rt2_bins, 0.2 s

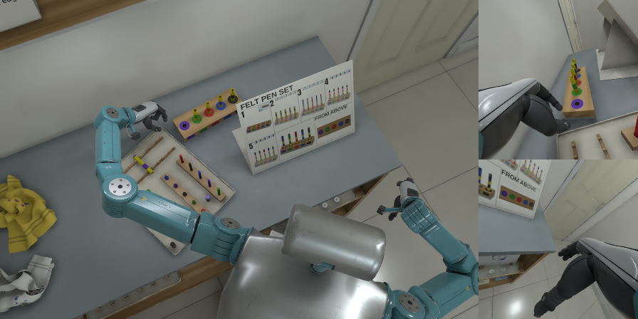R 463 -193 137, 0 1 -100, 100 0 0, 96, tips 15 -12 123, 21 106 124, 4 106 125. L 421 627 110, 8 -34 -94, -99 10 -12, 13, tips 15 -27 124, 15 -67 126, 6 -43 74. Base. Camera -74 121 1384, 35 15 -93, 40 -92 0

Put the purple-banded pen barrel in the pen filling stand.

0 128 128 128 128 128 128 0 128 128 128 128 128 128 128 128 128 107 132 128 157 124 122 222 128 128 128 128 128 128 128 128 128 128 128 128
